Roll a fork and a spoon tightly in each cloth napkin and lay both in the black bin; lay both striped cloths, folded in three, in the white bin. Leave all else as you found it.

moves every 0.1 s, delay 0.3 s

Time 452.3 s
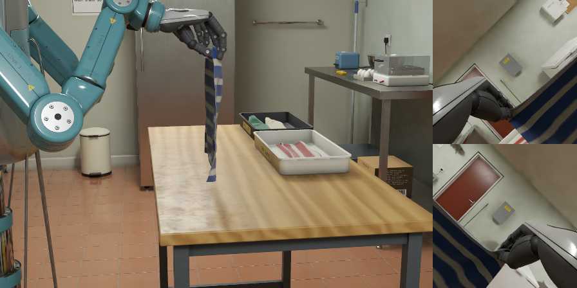C512 R504521577555583509582444512000t515544623i520553626m504550624e430548528 L495521647556583504418556493000t513458625i521450626m505449625e412548679

hold
hold
hold
hold
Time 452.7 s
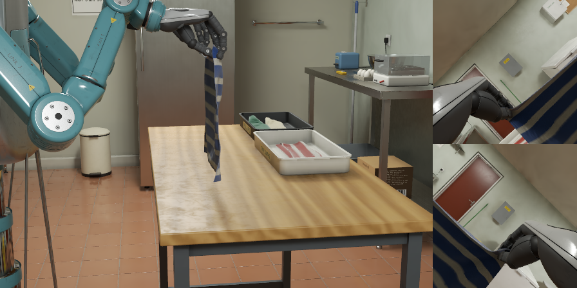C512 R504521577555583509582444512000t515544623i520553626m504550624e430548528 L495521647556583504418556493000t513458625i521449626m505449625e412548679

hold
hold
hold
hold
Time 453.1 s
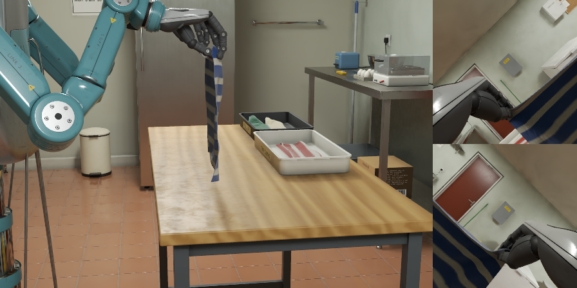C512 R504521577555583509582444512000t515544623i520553626m504550624e430548528 L495521647556583504418556493000t513458625i521449626m505449625e412548679

hold
hold
hold
hold
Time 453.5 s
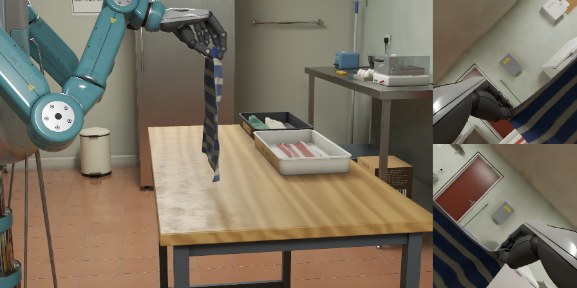C512 R504521577555583509582444512000t515544623i520553626m504550624e430548528 L495521647556583504418556493000t513458625i521449626m505449625e412548679

hold
hold
hold
hold
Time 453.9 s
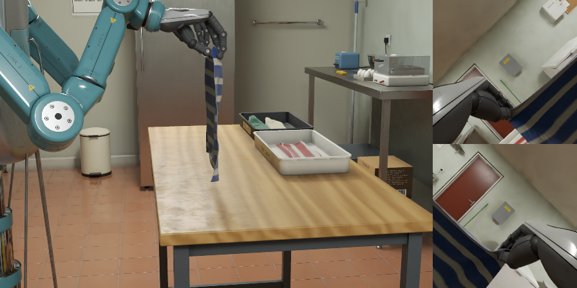C512 R504521577555583509582444512000t515544623i520553626m504550624e430548528 L495521647556583504418556493000t513458625i521449626m505449625e412548679

hold
hold
hold
hold
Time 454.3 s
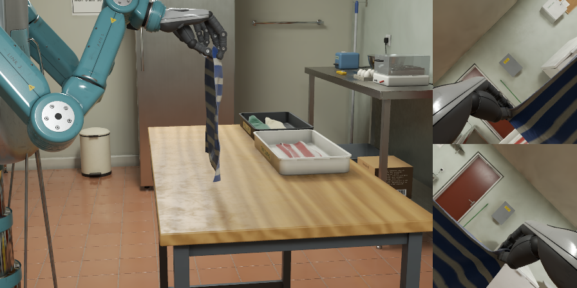C512 R504521577555583509582444512000t515544623i520553626m504550624e430548528 L495521647556583504418556493000t513458625i521449626m505449625e412548679

hold
hold
hold
hold
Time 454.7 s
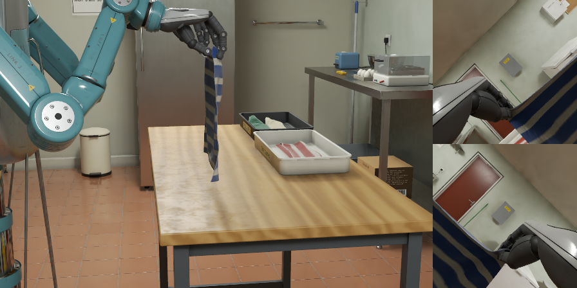C512 R504521577555583509582444512000t515544623i520553626m504550624e430548528 L495521647556583504418556493000t513458625i521449626m505449625e412548679

hold
B501502500
B502509500
B504520500
B507531500
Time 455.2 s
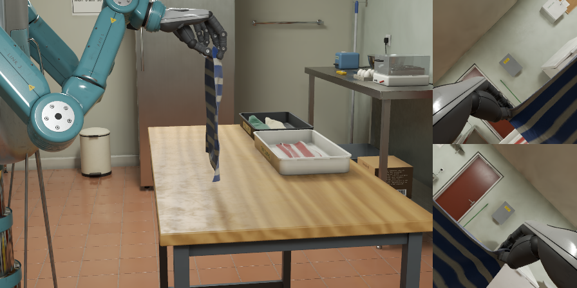C512 R504521577555583509582444512000t515544623i520553626m504550624e430548528 L495521647556583504418556493000t513458625i521449626m505449625e412548679

B509540500
B510548499
B511555499
B513560500
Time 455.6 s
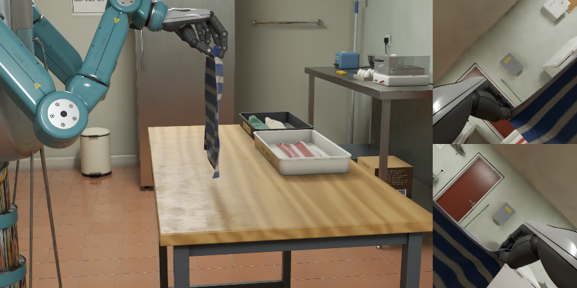C512 R505521589555583509582444512000t515544623i520553626m504550624e431548540 L497521660556583505418556493000t513458625i521449626m505449625e413548691

B514563500
B514565499
B514566499
B513564500
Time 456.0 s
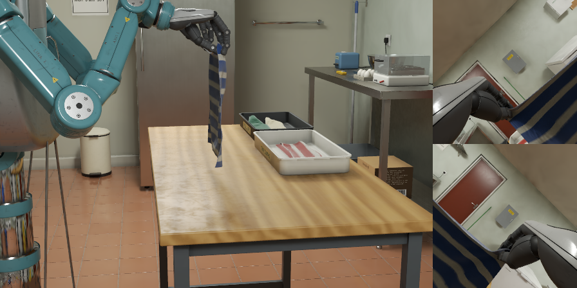C512 R507521615555583509582444512000t515544623i520553626m504550624e433548566 L499521686556583504418556493000t513458625i521449626m505449625e416548717

B512560500
B512555500
B511548499
B509540499
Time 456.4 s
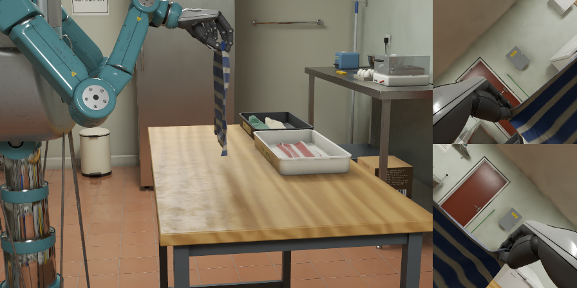C512 R510521644555583508582444512000t515544623i520553626m504550624e436548595 L502521715556583504418556493000t513458625i521449626m505449625e418548746

B506532500
B504522500
B502511500
B505503500
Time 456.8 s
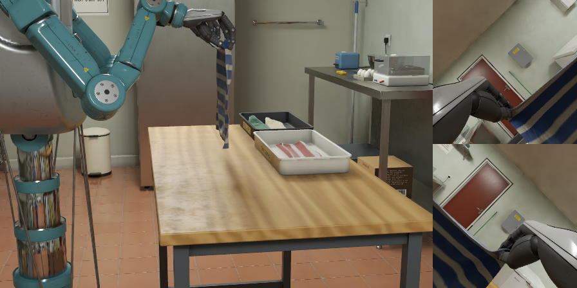C512 R512521663555583508582444512000t515544623i520553626m504550624e438548614 L504521733556583504417556493000t513458625i521449626m505449625e421548765

B516500500
B532499500
B545500500
B551500500
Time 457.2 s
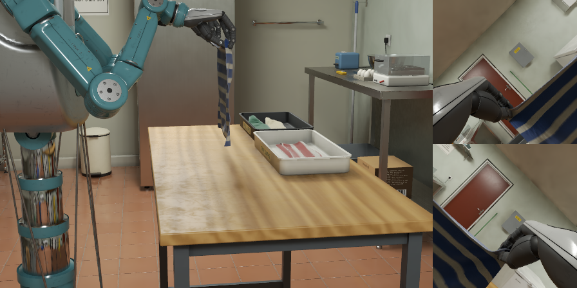C512 R514520665556583508582444512000t515544623i520553626m504550624e441548617 L506521735556582504418557494000t513458625i521449626m505449625e423548768

B549501500
B540501501
B525500500
hold
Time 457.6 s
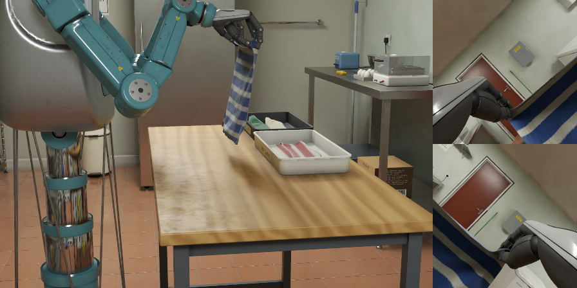C512 R536521668555583508582444512000t515544623i520553626m504550624e461548619 L528522738556583504417556494000t513458625i521449626m505449625e444548770

hold
hold
hold
hold
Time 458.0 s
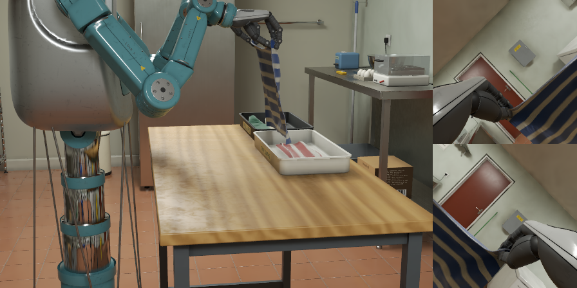C512 R542521668555583508582444512000t515544623i520553626m504550624e468548620 L534521739556583504417556494000t513458625i521449626m505449625e450548771

hold
hold
hold
hold
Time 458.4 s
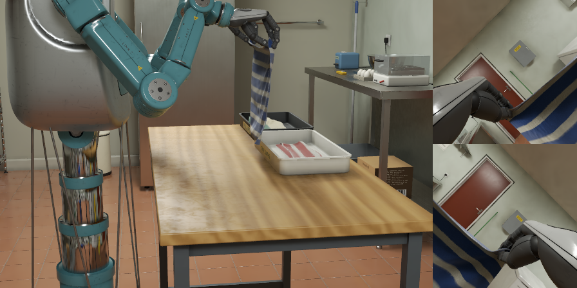C512 R542521668555583508582444512000t515544623i520553626m504550624e467548620 L534521739556583504417556494000t513458625i521449626m505449625e450548771

hold
R507500501 L507500501
R514500502 L514500502
R519500502 L518500502
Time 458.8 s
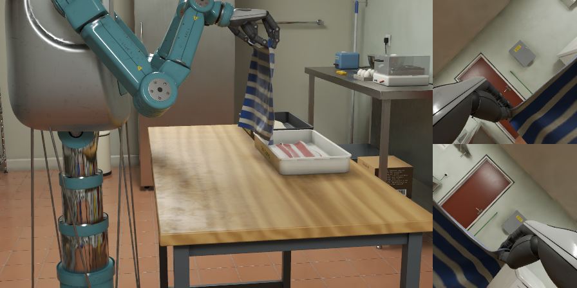C512 R542521668555583508582444512000t515544623i520553626m504550624e467548620 L534521739556583504417556494000t513458625i521449626m505449625e450548771

R520501502 L519500502
R520501503 L520501503
R520500503 L520501503500500500500
R520501503 L520501503
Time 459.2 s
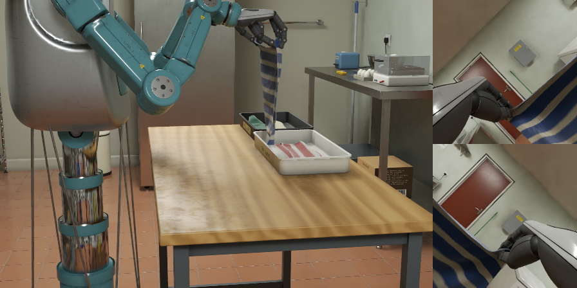C512 R549521669555583508582444512000t515544623i520553626m504550624e470546621 L540521739556583504417556494000t513458625i521449626m505449625e453546770

R521502503 L521501502
R521502503500500501500e511489497 L521502502
R521502502e513485492 L521503503
R521503501e511488495 L521503503500500500500
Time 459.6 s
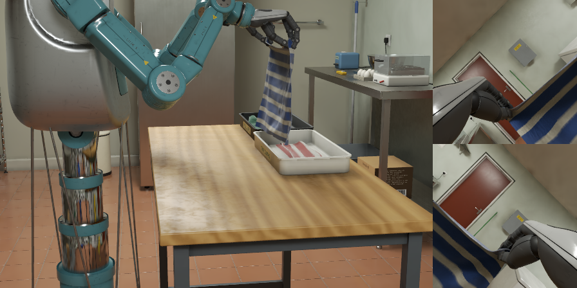C512 R557522670555583508582444512000t515544623i520553626m504550624e473543623 L549522741556583504417556494000t513458625i521449626m505449625e457543769

R521503503 L521503503
R520503503 L520503502
R520504503 L519503502e509489503
R519505502 L518504503e508486508
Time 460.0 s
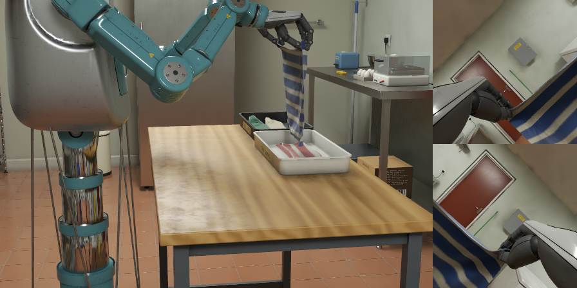C512 R566523671554584508583445512000t515544623i520553626m504550624e478538622 L558523742555583504417555494000t513458625i521449626m505449625e460540767

R518504503500499500500e507490499 L518505504500499500500e508488505
R516504503e509488495 L517505502
R516506501e508490497 L515505501
R514506501 L514505501
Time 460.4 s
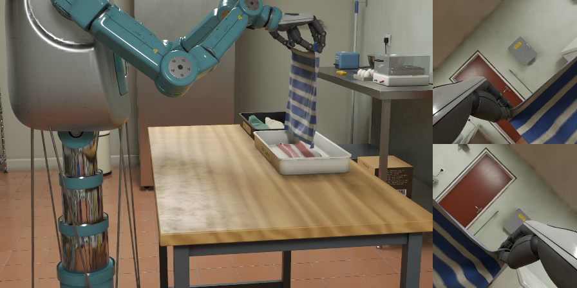C512 R574525672554584509583445512000t515544623i520553626m504550624e481535623 L566525743555583505417555493000t513458625i521449626m505449625e464535769

R513505501 L512506502
R511505502 L511505502
R510505502 L510505502500500501500e504492503
R508505501 L508504501e504491505
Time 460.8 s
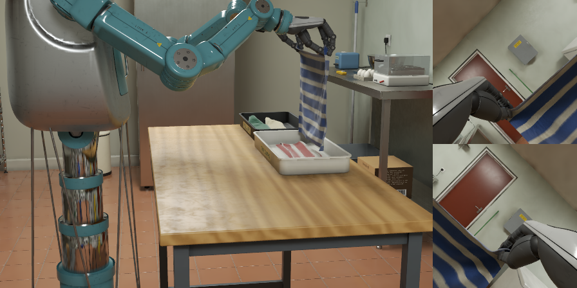C512 R581527673554584509583445512000t515544623i520553626m504550624e483531623 L572527743555583505417555493000t513458625i521449626m505449625e466533767

R506504500e503494498 L506504501500500500500e502494505
R503502500e504494495 L504502501
R502501500e503495495 L502502500
R501501500 L501501500
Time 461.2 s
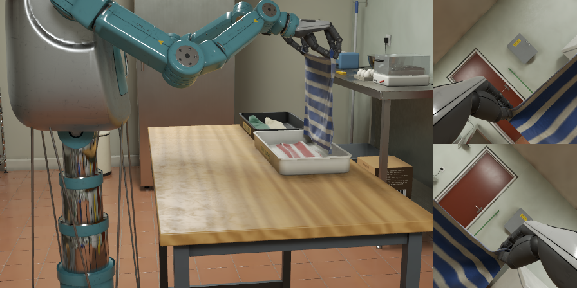C512 R584529673554584509583445513000t515544623i520553626m504550624e484530624 L576529744554584505417555493000t513458625i521449626m505449625e468530768

hold
hold
R500500500
hold
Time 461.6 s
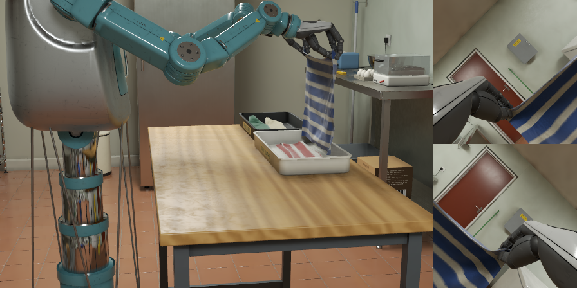C512 R585529673554584509583445512000t515544623i520553626m504550624e485528623 L577530744555584505417555493000t513458625i521449626m505449625e468530768

hold
hold
L499499500
hold
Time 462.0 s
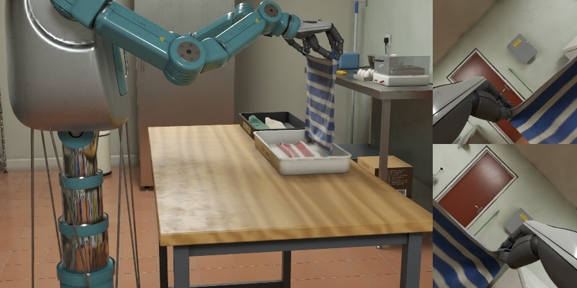C512 R585529673554584509583445512000t515544623i520553626m504550624e485528623 L577530744555584505417555493000t513458625i521449626m505449625e468530768

hold
hold
hold
hold
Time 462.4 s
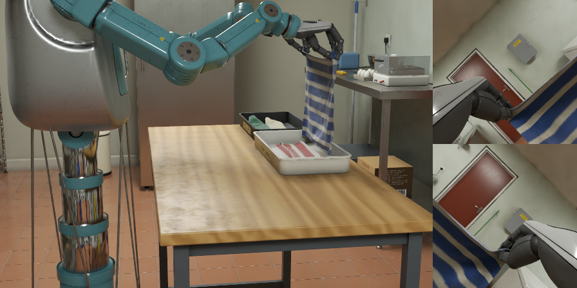C512 R585529673554584509583445512000t515544623i520553626m504550624e485528623 L576529744555584505417555493000t513458625i521449626m505449625e468530768

hold
hold
hold
hold
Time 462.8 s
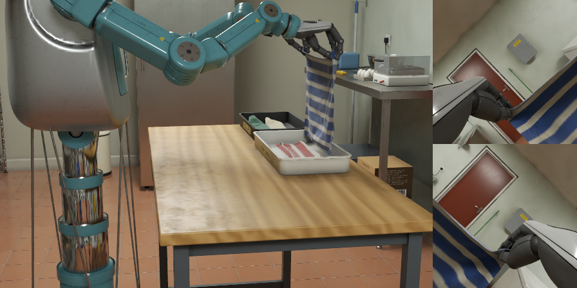C512 R585529673554584509583445512000t515544623i520553626m504550624e485528623 L576529744555584505417555493000t513458625i521449626m505449625e468530768

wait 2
R501503500 L500503499
R501505500 L500506499
R501507500 L500507500500499500500
R502507500500499500500 L500506500
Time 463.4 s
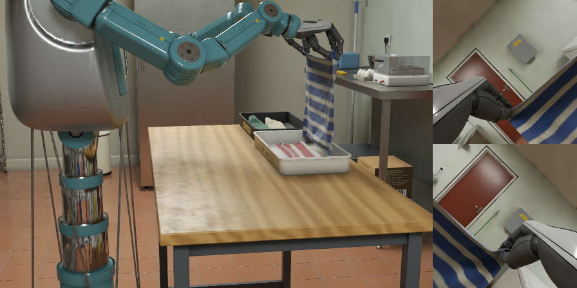C512 R585529673554584509583445512000t515544623i520553626m504550624e485528623 L576529744555584505417555493000t513458625i521449626m505449625e468530768

R502507500 L500506500
R501506500 L499507500
R497506500 L497507500
R494506500500500501500 L494506499
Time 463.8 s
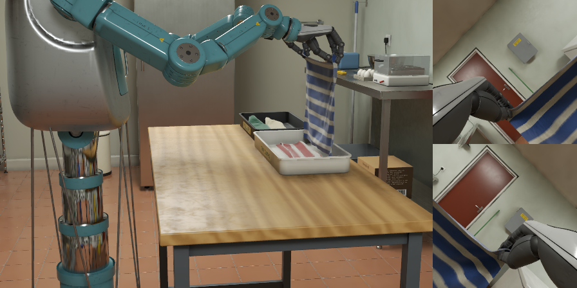C512 R586532673554584509583445513000t515544623i520553626m504550624e485529623 L576532744555584505417555492000t513458625i521449626m505449625e467531768

R492506499 L493506499499500501500
R492507498 L493506499
R493507498 L493507500
R493507499500500501500 L492507500
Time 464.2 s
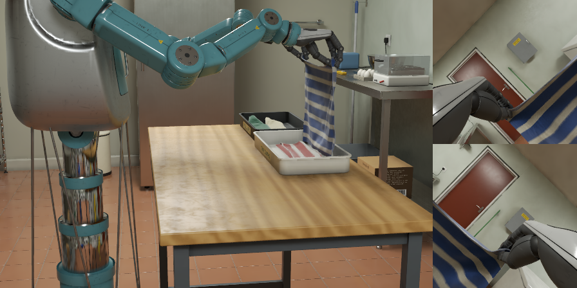C512 R584535673554584509583446513000t515544623i520553626m504550624e483531622 L575535743554584505417555492000t513458625i521449626m505449625e465534768

R492506500 L492506499500500501500
R492506499499500501500 L492507499
R491509499 L492508499
R490511499 L491510499
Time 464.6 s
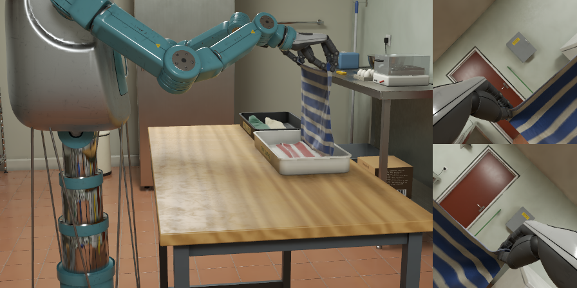C512 R581538673553584509583446513000t515544623i520553626m504550624e481534621 L571538743554584504416554492000t513458625i521449626m505449625e463536769

R489512499 L490512499
R489512498500501501500 L489513499
R489512498 L489513498500500501500
R489512498 L489513498
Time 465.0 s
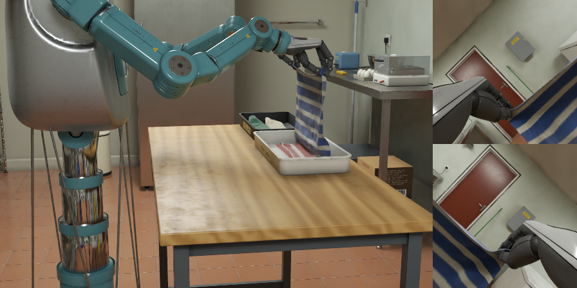C512 R577542672552585509584447514000t515544623i520553626m504550624e478538619 L568542743553585504416553492000t513458625i521449626m505449625e460540770

R488513499 L489512499
R488513499 L489513499
R489513499 L489512499
R489512498500500501500 L489512498
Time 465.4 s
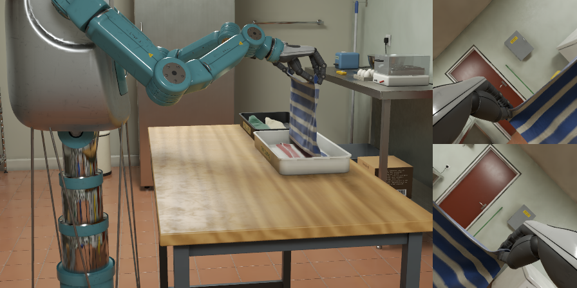C512 R572547672552585508584447513000t515544623i520553626m504550624e474542617 L563547742552585504415552492000t513458625i521449626m505449625e455543771

R490511498 L490511499500501501500
R490510499e493504494 L491510499e492504505
R491510499 L492510499e493504504
R492509499 L493509499e493504502
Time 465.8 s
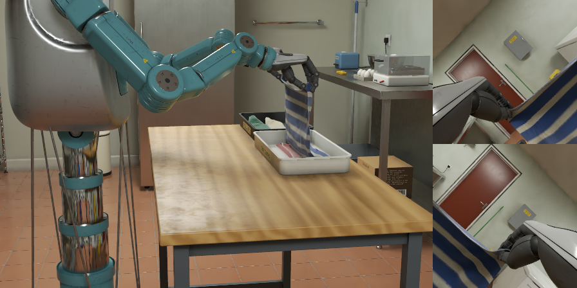C512 R567552671551585508584448513000t515544623i520553626m504550624e470545616 L558552742552585504415552492000t513458625i521449626m505449625e451547772

R494508499 L494508498
R495506499 L495506499
L497503500
R499501500
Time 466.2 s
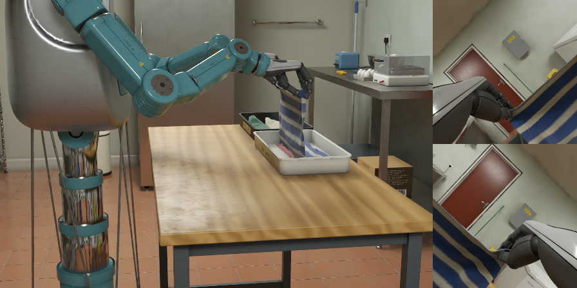C512 R563556671551585508584448513000t515544623i520553626m504550624e467547614 L555556741552586504415552493000t513458625i521449626m505449625e448548773

hold
hold
hold
hold
R505503500 L504504500
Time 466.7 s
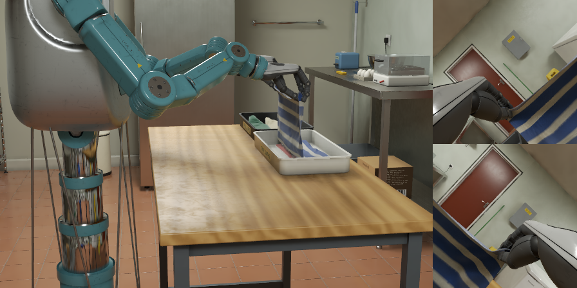C512 R562557671551585508585448513000t515544623i520553626m504550624e466547614 L554557741552586504415552493000t513458625i521449626m505449625e447549773

R509507501500500501500 L508507501
R511509501 L511509501500500501500
R511508502 L511509502
R510508502 L510508502
R510508502500500501500 L510508502
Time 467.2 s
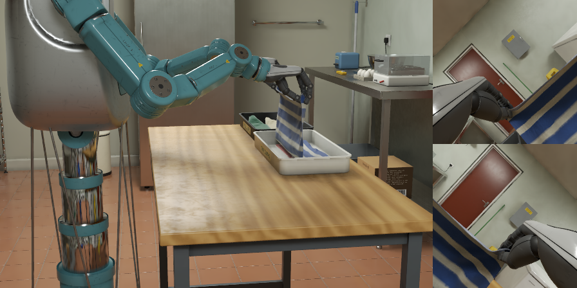C512 R565560671550586508585449513000t515544623i520553626m504550624e468547615 L557560741551586504414551493000t513458625i521449626m505449625e448548772

R510508501 L511508501500500501500
R511509501 L511509501
R511510502 L511509502
R511510502499500501500 L511511502
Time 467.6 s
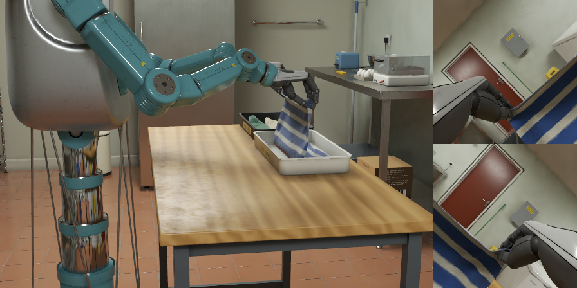C512 R570563671550586508585450513000t515544623i520553626m504550624e470546618 L561563742550586504414550493000t513458625i521449626m505448625e451547770

R512511501 L512511501499500501500
R512511502 L512511501
R512512502500500501500 L512512502
R513512502 L513512502
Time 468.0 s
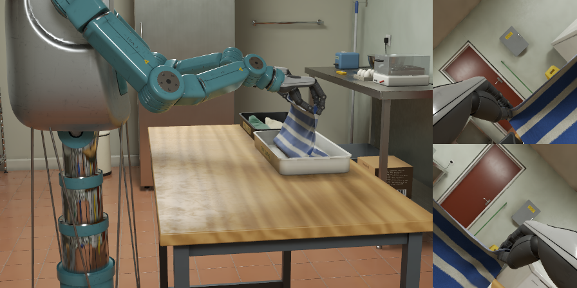C512 R575568672549587508586450513000t515544623i520553626m504550624e472544621 L566568742550587504413550493000t513458625i521449626m505448625e454546767

R513512502 L513511502500500501500
R512512501500500501500 L512511502
R511511501 L512511501
R511510501 L511511502
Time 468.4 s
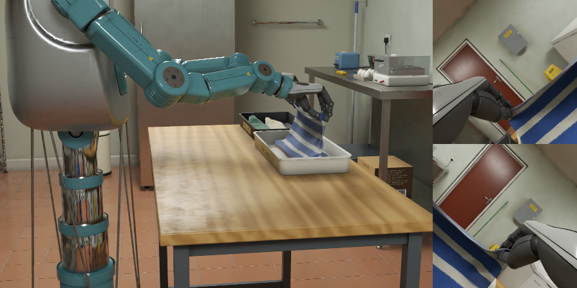C512 R580573673548587508586451513000t515544623i520553626m504550624e475542626 L571573743548587503413549493000t513458625i521449626m505448625e458543764

R510509502 L510509501500499501500
R509508501 L509508502
R508507501500501501500 L508507501
R507506500 L506506501
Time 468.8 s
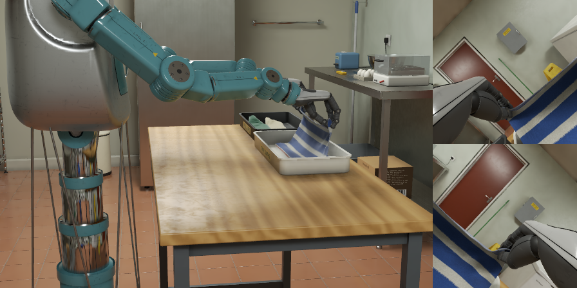C512 R585577673547588508587452513000t515544623i520553626m504550624e478539631 L576578744548588504412548492000t513458625i521449626m505448625e462540760

hold
hold
L500500500
hold
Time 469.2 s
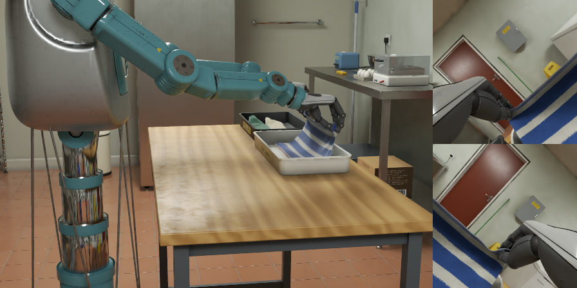C512 R587580674547588508587453512000t515544623i520553626m504550624e480536634 L579580744547588504412547492000t513458625i521449626m505448625e465538757

hold
hold
hold
hold
R498506500 L498506500500500501500
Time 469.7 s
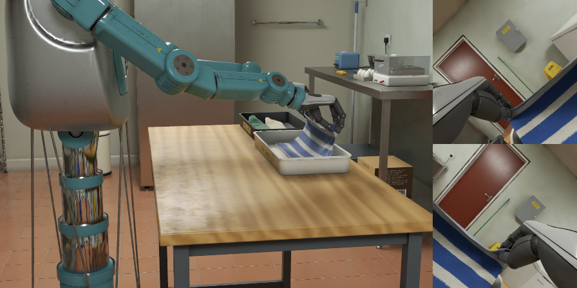C512 R587580674547588508587453512000t515544623i520553626m504550624e480536634 L579580744547588504412547492000t513458625i521449626m505448625e465538757

R497512500500500501500 L497512500
R496516500 L496515500499500501500
R496515500500499502500 L495515500499500501500
R493514499499499502500 L493513499500500502500
R491511499499500502500 L491512498500500503500
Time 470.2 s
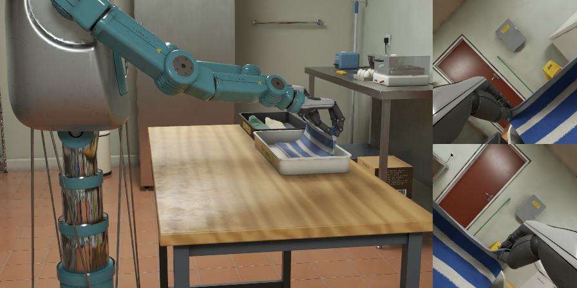C512 R586584673546588508588453512000t515544623i520553626m504550624e479536636 L578584744546589503412546492000t513458625i521449626m505448625e464538756

R490511498499500503500 L491510498
R491509499500500503500 L491510499500500502500
R490511499 L490511500500500503500
R490511498500500502500 L490510499
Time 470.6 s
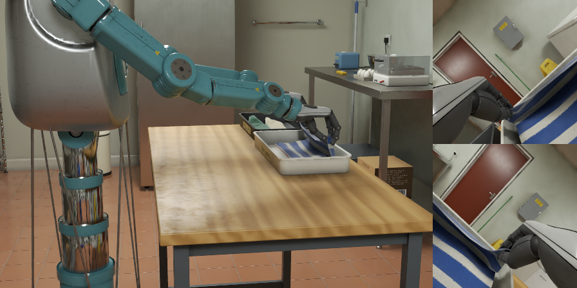C512 R583589673543590507589456513000t515544623i520553626m504550624e478539635 L574589743544590503410544492000t513458625i521449626m505448625e462540756

R491508498499500502500 L490509499499500502500
R491506499499500502500 L491506499
R491505499 L491505499500500502500
R490506499500500502500 L491506498
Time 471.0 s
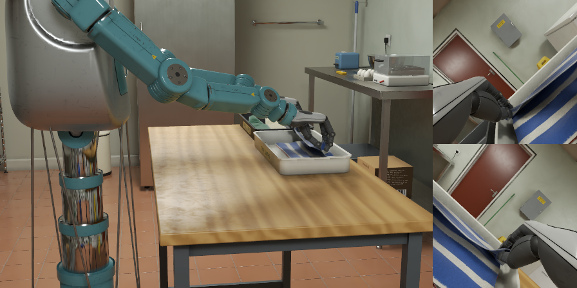C512 R579593672540591507590459513000t515544623i520553626m504550624e475542633 L570593743541591503409541492000t513458625i521449626m505448625e459543757

R491505498 L491506498500500501500
R490506498500500502500 L490506499499500502500e493505507
R491506499e496504492 L491505500e494504508
R491506499 L491505499500500501500
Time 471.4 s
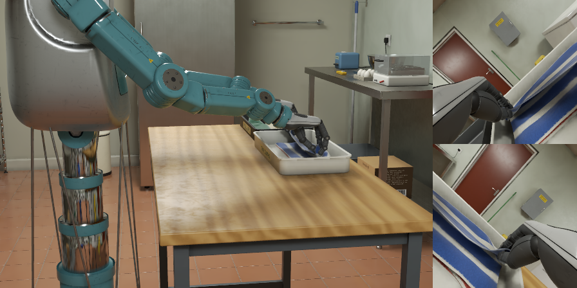C512 R575596672538592507591461514000t515544623i520553626m504550624e472545631 L566596742539592503408539492000t513458625i521449626m505448625e456546759

R492505499500500501500 L492505499500500501500
R493504499500500502500 L493504499500500501500
R495503499 L495503499500500501500
R496502500 L496503499500500501500
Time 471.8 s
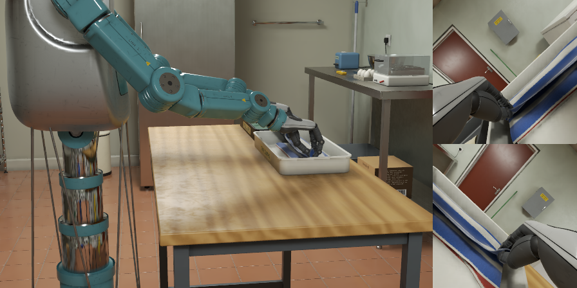C512 R571598672537593507592463513000t515544623i520553626m504550624e470547628 L562598742537593502408537492000t513458625i521449626m505448625e454548761

R498501500
hold
hold
hold
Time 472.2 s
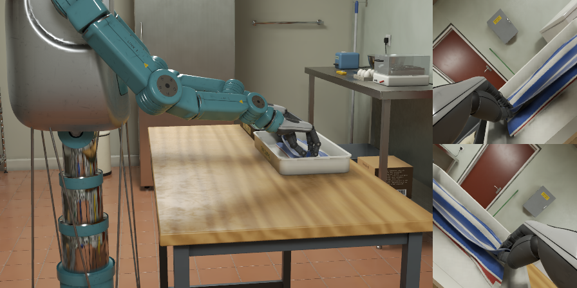C512 R569599671536593507592464513000t515544623i520553626m504550624e469547627 L560599742536593502407536492000t513458625i521449626m505448625e452549761

Rt503518492i499484493m500495497 Lt505475489i498517492m500506496
R501499500t501502498i501500499m500506500 L501499500t504492496i500502498m499496499
Rt501484501i501513499m500518501 L501498500t502513499i500486500m499486500
R501499501t500477502i503516499m500515501 L501498500t502518500i499481500m500482500
R501499501t500477502i502517499m500515501 Lt502524500i499482499m500484500
R501498500t500488501i501510500 L501499500t500514500i499489499m500492500
